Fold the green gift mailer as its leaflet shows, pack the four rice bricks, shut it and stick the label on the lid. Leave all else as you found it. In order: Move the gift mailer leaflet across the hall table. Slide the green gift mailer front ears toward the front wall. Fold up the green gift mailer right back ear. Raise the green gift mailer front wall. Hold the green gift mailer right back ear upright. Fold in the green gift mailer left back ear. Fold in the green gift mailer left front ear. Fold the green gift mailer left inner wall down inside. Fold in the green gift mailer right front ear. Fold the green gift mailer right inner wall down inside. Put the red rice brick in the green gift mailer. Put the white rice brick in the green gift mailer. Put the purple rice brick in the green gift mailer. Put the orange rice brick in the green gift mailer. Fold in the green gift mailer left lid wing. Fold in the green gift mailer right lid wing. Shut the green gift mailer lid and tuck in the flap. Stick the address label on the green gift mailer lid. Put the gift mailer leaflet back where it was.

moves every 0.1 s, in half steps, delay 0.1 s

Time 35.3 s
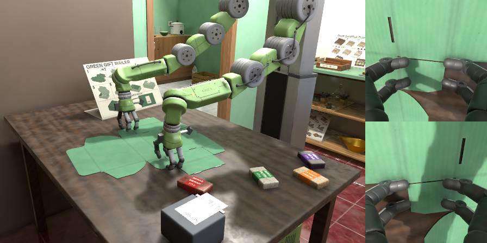C521 R439633576510598483551480417047t518468630i518531631m482531631r482467631e501550614 L487633499490598518551520417048t518532630i518468630m482468630r482534631e559553524

R489496507t500500502 L499494486
R484502502t500500502e466456495 L494498481500500502500
R486506495e463442486 L489506489r500500501
R499504490t500499500 L488506501r500501500
R511504487 L491502511
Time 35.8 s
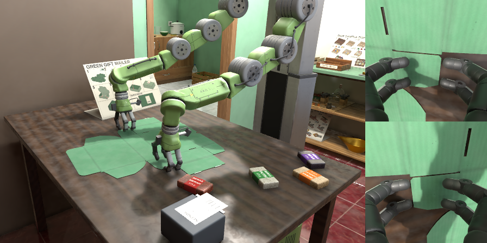C521 R435633576511598483551480417046t518469631i518531631m482531631r482469630e496542612 L485633496489598518551521417047t518531630i518468630m482468630r482531630e557551521

L495500512
R511504495 L499500508
R508504497 Lr500499500
Rt500502501
Lr500498501
Rt500503501 Lt501497500
R509506495r500502501
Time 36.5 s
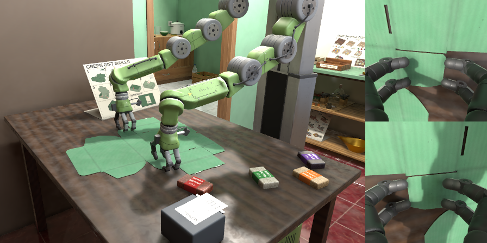C521 R436633575510598483551480417049t518466630i518531631m482531631r482467630e495541611 L484633497489598517551520417050t518534631i518468630m482468630r482533631e556550522

R511504493 Lt500496499
R511496491t500504501 Lt500496499r500497500
R511488493r500503500e514520503
R511480493t500506499e516522504 Lt500495499
R511472491t500507498r500505499e516520504 Lr500497500
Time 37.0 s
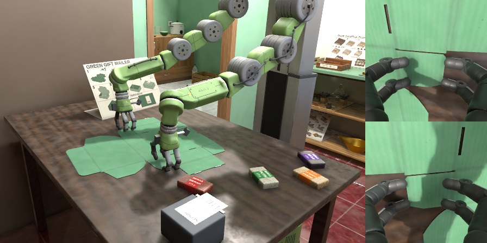C521 R436632574510598483552480417051t518465633i518531631m482531631r482466632e497543611 L484633497489598517551520416049t519533631i518468630m482468630r482533631e556551522

R513464487t500508498r500506498e516516502
R516460483e516514500 Lr500496500
R518456478t500509498r500507498e517510496 Lt500494498
R523456470r500506498e515508491 Lt499494499
R528462463r500506498
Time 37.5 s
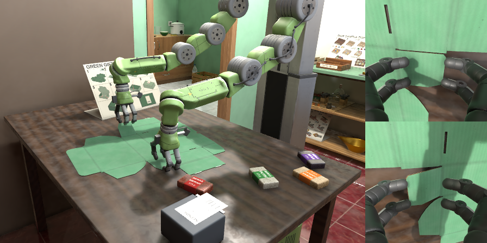C521 R438622571510598483552480417049t518466632i518531631m482531631r482468631e501548612 L484633496489598517551520416049t519533631i518468630m482468630r482533631e556550522

R528472461t500508499r500499500 Lt499493499
R523488472r500497501 Lr500495499
R511502489t500505502 Lt500493499
R499516512r500495502
R487524529r500494503
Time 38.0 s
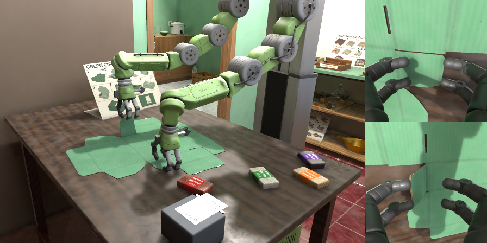C521 R441616566510598483552481417043t518473629i518531631m482531631r482471629e504548610 L484633496489598517551520417048t518532631i518468630m482468630r482532631e556550522

R482528536t500499503r500497501 Lt500494500
R482526538t500498503r500499500 Lt501494500
R484524539t500498502r500501499
R484526537t500499501 Lt501496500r500499500
R485542531t500499501 Lt500498500r500503500
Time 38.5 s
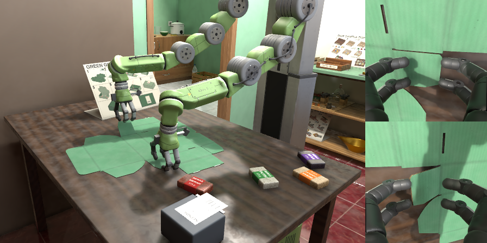C521 R436622575511598483551479417044t518471632i518531631m482531631r482468631e500547613 L484633497489598517551520417044t519528631i518468630m482468630r482528630e556550522

R487558525t500498499 Lt500501501r500503501
R497552512t500497499 Lt500502501
R506530497t500498498 Lt500503501
R523512470 Lt500504501r500501500
R533500453 Lt500504501
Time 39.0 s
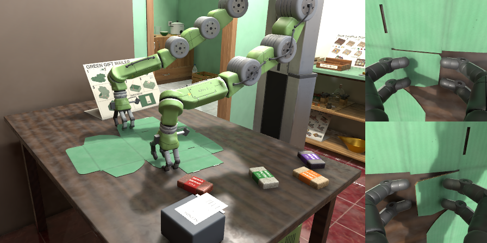C521 R434633577511598482551479417047t518468631i518531631m482531631r482468630e494541613 L483633497489598518551521417044t519528631i518468630m482468630r482531631e556550522

R528496463 Lt500504501r500501500
Lt500504501
Lt500504501
R502498502 Lt500504501
R502496502498500500500t500502500i500497500m500497500r500503500
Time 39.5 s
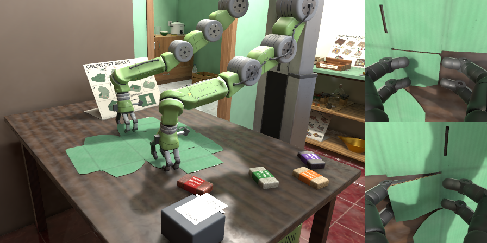C521 R438633571511598483551479417047t518468630i518531631m482531631r482468630e498545611 L483633497489598518551521417046t519531631i518468630m482468630r482532631e556550522

R502484504490500495500t500504500i500495500m500495500r500505500
R501472506483500490500i500495500m500495500 Lt499503501
R499470508475502491500t500506500i500495500m500495500r500505500
R501478508471504493500i500495500m500495500r500505500
R503484506469504493500i500495500m500495500r500505500 Lt500503501
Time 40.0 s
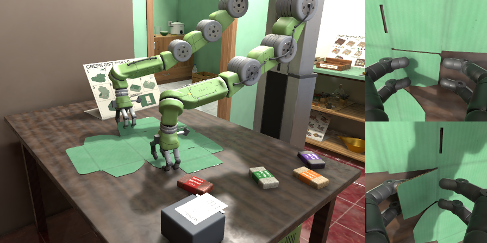C521 R437628572515594470549466420036t518474631i518526631m482526631r482473631e497545614 L484633497489598518551521417047t518531631i518468630m482468630r482532631e556550522

R502482504468504495500t500502500i500495500m500495500r500505500
R502484504470506495500t500502500i500495500m500495500r500505500
R502486504472508495500t500503500i500495500m500495500r500505500
R502490504474508495500t500503500i500495500m500495500r500505500 Lt500502501
R504492504478506498500t500504500i500495500m500495500r500505500
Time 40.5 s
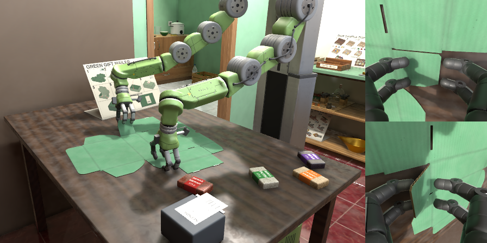C521 R437625572517582446543444429024t518478631i518519631m482518631r482480631e498548622 L483633497489598518551521417048t518532631i518468630m482468630r482532631e556550522

R502494502484504498500t500504500i500495500m500495500r500505500 Lt501501501
R502496502488502497500t500504500i500495500m500495500r500500499 L504502498
R502498504t500504500i500495500m500495500 L509500491
R502500504t500504500i500495500m500495500 L514494485
R502502504t500504500i500495500m500495500r500499500 L511472487
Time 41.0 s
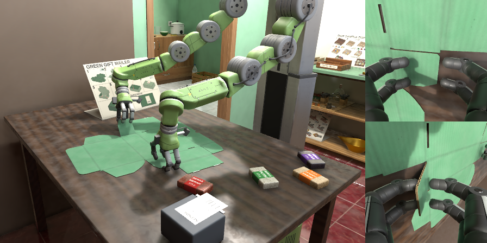C521 R436624573518575437540436435012t518484631i518512631m482511631r482482630e496547625 L484633496489598518551521417047t519531631i518468630m482468630r482532631e556550522

R502500504t500504500i500495500m500495500 L508446499500504500500
R502498504500500500500t500504500i500495500m500495500 L515432530496518502500t499499499
R504498502502500500500t500500499i500498499m500498499 L532434563492536501500e540518546
R506482497509500507500t500506496i500491494m500491494r500511495 L547452595488552499500
R511462491521500512500t500512491i500482486m500483486r500520488 L553466612484564498500
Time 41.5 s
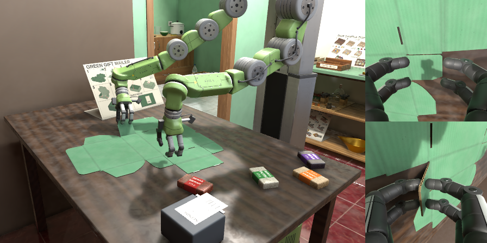C521 R436625573518576438540436434002t518488631i518506631m482505630r482482630e494545625 L489620503491598515537517409048t518532631i518468630m482468630r482532631e563552527

R516452485526500517500t500517488i500477481m500478481r500526483 L558478618484570498500
R514448483528500517500i500479482m500479483r500519487e546532479 L560478621484572498500
R514452483528500517500r500519488e535522475 L560480621486572499500
R512452483528500517500e527514475 L560482621484572500500
R510454483526500517500t500515489 L560488621479572508500
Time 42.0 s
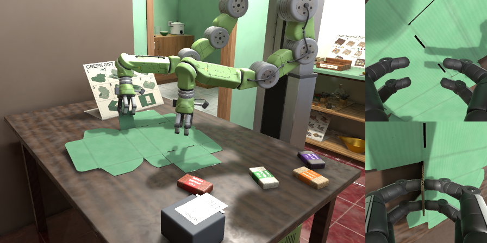C521 R438614570506590457548460422000t519489629i518504629m482503628r482488628e508556621 L503614533496600503478502403048t518532631i518468630m482468630r482532631e580558543

R510458485525500515500 L564498621474572519500
R507470491517500510500 L570512620471572533500
L569526611470570543500
L557542588474558540500
L540556562483542530500
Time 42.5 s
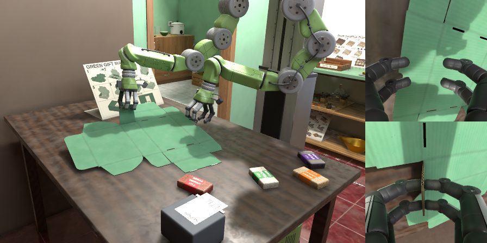C521 R440607569498596470550476417000t519489629i518504629m482503628r482488628e512557617 L518616561469594486430468436048t518532631i518468630m482468630r482532631e608564548

L519566534492524517500
L505566511
R502498500 L487542493
R504500500 L474516483
R504514500 L464500480
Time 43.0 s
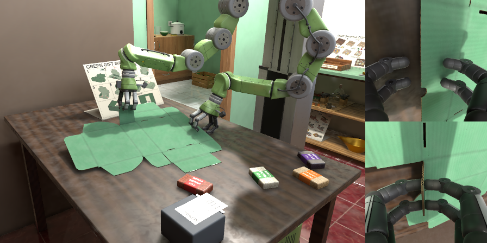C521 R439607568498595470550475417000t519489629i518504629m482503628r482488628e512556616 L519629566457589486426457448048t518532631i518468630m482468630r482532631e617568543

R502532500 L466500478500500498500
R502544500 L478502484503500488500
R502546500 L489502491509502475500
R502546500 L496504496514502465500
R502540502 L498504496514502463500m500501500
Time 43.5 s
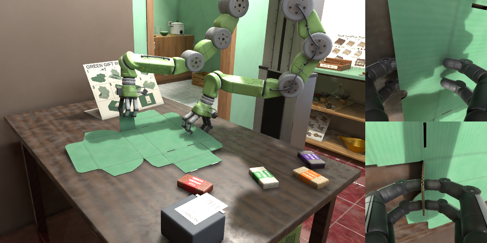C521 R439617568498596470550475417000t519489629i518504629m482503629r482488628e512558617 L513630562468594491421468447048t518532631i518468630m482468630r482532631e609568547

R502524502 L498504496514502463500
L498506496514504461500
R504502500 L498506496514504461500
L498508496512502463500
L498514496509500473500t501500501i500501500m500503499
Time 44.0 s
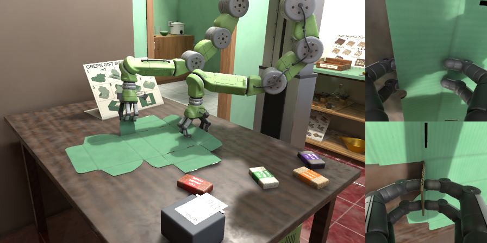C521 R439621568497595470550475417000t519489629i518504629m482503628r482488628e512558617 L513632562500600503415501448048t518531630i518467631m482467631r482532630e592566550

L500520496508500483500
R504502500502498500500 L502516498
hold
Lt500503503i500503499m500505498r500502503
Lt500503504
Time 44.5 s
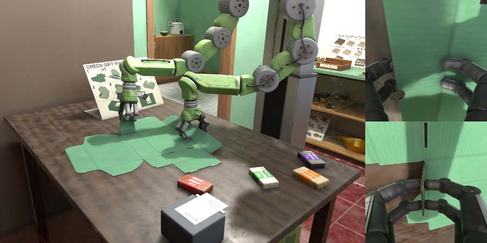C521 R439621568497595470550476417000t519489629i518504629m482503628r482488628e512558617 L513634561509599506415510448048t519530628i518466631m482466631r482531628e584564551

R500500500500500500500 Li500504499r500502504
Lt500504505m500506499
Li500504499r500503504
Li500504499m500506499
Rt500513491i500481485m500481485r500517490 Lt499504505m500506498
Rt500506497i500491495m500491495r500508497 Lt499505505r500504504
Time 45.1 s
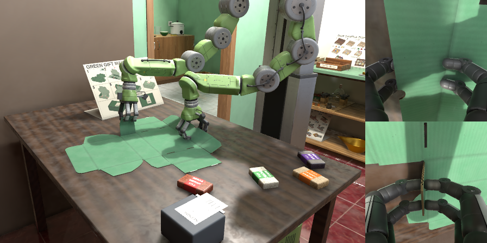C521 R439621568497595470550475417000t519489629i518504629m482503628r482488628e512558617 L513633561508600505415510448047t519530629i518468631m482468631r482531630e584564551

Rt500499500i500499500m500499500r500501500 Li500504499
Ri500501500m500501500r500499500
Rt500498500i500502500m500502500r500498500
Rt500498500i500503500m500503500r500498500 Lt500505505r500505504
Rt500495500i500505500m500506500r500495500 Lm500505498
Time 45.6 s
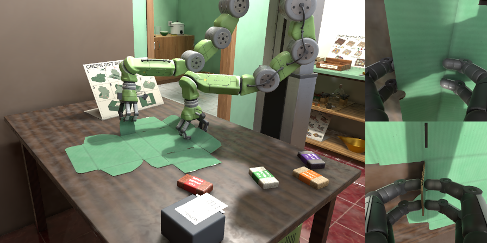C521 R439621569497595470550476417002t519487630i518505629m482505629r482486628e512558617 L513633561508600505415509448046t518531630i518469631m482468631r482531630e584564551

Rt500490501i500515501m500515501r500488501
Rm500514502r500486502 Lt500506504i500503498
Rt500495501i500511501r500487502
Rt500498501m500505501r500493501 Lr500506503
Rm500503500r500501500 Li500502499
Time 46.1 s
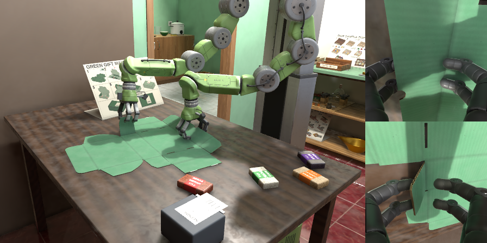C521 R439621568497595470550476417026t519477631i518520631m482519631r482472630e512558617 L513633561508600505415509448046t518532630i518469630m482469630r482531630e584564551

R500498500r500506500 Lm500504499
R500482502t499501499r500507500 Li500501500
R502464504r500506500 Lt500504504
R520462500508498499500t500502499r500501500 L506514499m500503499
R545474494516498498500t500504498i500495498m500495498r500504498
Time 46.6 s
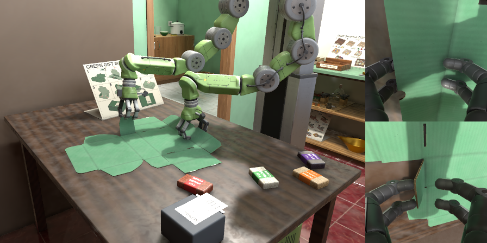C521 R440616569497595470551476417028t518477631i518521631m482521630r482477631e512558617 L513633561508600505415510448047t518532630i518469630m482469630r482533631e584564551

R574494483524498496500t500507497i500490496m500490496r500508496 Li500501500
R593508477528498497500t500501500i500501500m500501500r500502500 Lm500503500r500504503
R599522474530498497500m500504502 Lm500502500r500503503
R595534475530498497500 Li500501500
R568558485522498496500r500498501
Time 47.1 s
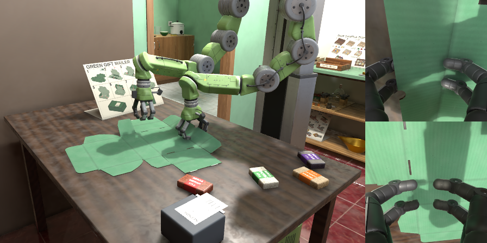C521 R460617565499600492552494415023t518480630i518519630m482520630r482480630e523562613 L513633561508600505415510448047t518532630i518469631m482469631r482533631e584564551

R533578493512498497500 Lt500503503
R510578499
R504566498 Lr500502502
R506550503 Li500501499
R511540509
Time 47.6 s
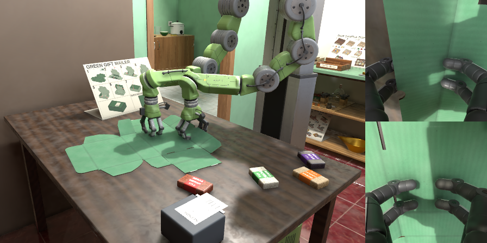C521 R467634564501600500552500415026t518479630i518521630m482521630r482479630e527564611 L513633561508600505415510448047t518531630i518468631m482468631r482532631e584564551

R513530511
hold
Rt500499503i500501503r500499502 Lt500502503m500502499r500501502
Rm500501502
Lr500501502
L506506497493500507500t500502502
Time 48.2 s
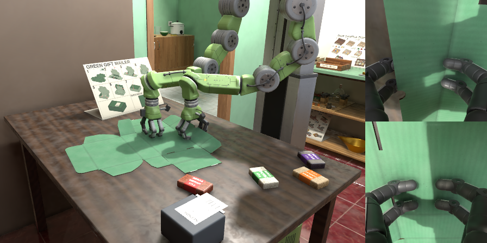C521 R466635564499600499552500415025t518480629i518521629m482521629r482479629e527565611 L513633561508600505415510448047t518531630i518468630m482468631r482533631e584564551

R513530509t501498504i500501504m500501503r500499503 L507494495483502524500
Rr500498503 L507480493476502540500r500500501
L501464492473502548500t500499499m500501499r500499499
Rr500498503 L489452487478502538500r500498498
Ri500502504m500502503 L476444481488502523500m500501499
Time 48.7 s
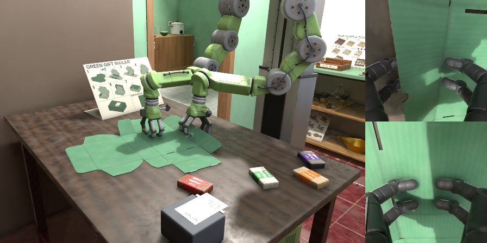C521 R466634564499600499552500415025t519480630i518520630m482520630r482479630e528565611 L513630560484598490416481450049t518533632i518468630m482469631r482533632e598567550

L460446478i500501500
Rt500497504m500503503 L450456473500500502500
Ri500503504 L443468470500500502500i500503499
L441480466498500504500m500504498
Rt499497504 L441496466497500506500i500504499m500505498
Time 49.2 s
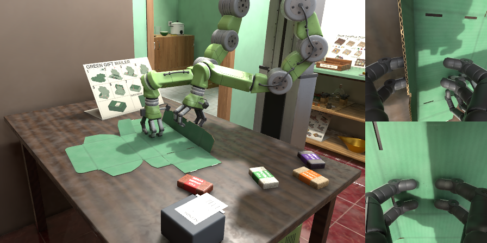C521 R467634564499600499552500415025t519480630i518520630m482520630r482479630e528565611 L504619553473595484418469452050t518532631i518466631m482466631r482532631e596566550

Rm500504503r500498503 L441510468495500508500i500505499
Rt499496504 L447522471498500502500i500505499
Ri500504505r500497503 L458526478503500494500m500505499
Rt500496504i500504504 L483512490502500496500i500505499
Ri500505504 L511490507498500504500i500505499
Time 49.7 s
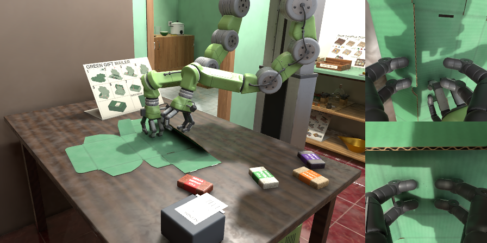C521 R467634564499600499552500415024t518480630i518520630m482520631r482479631e528565611 L491621546472594483418467452049t518532631i518467631m482470629r482532631e585565550

Rm500505502 L523482514497500508500m500502501
Rt500495504 L526486517500500502500
Rr500496502 L524492517502500496500m500499502
L528496517503500494500i500501500
Ri500506504 L528500517503500494500i500500501m500498501
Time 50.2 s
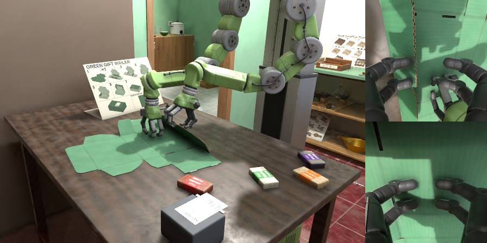C521 R467634564499600499552500415024t518480630i518520630m482521630r482479631e527565611 L496617549470594483419465453045t518532631i518471630m482471630r482532631e590565550

Ri500506505m500505503 L530502517503500494500i500499501m500498500
Rt500494505 L528504517
L524506517i500498501
Ri500507505 L528512517
Rr500496503 L532516519i500498500
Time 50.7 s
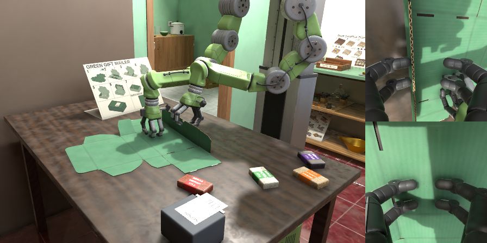C521 R467634564499600500552500415024t518480630i518520630m482521630r482479630e527565611 L503617553473595484418469452046t518532631i518470630m482469631r482532631e595565550

Rt501493505r500495503 L525514515
L511506509
Ri500508505 L500502502
hold
Rt500493505
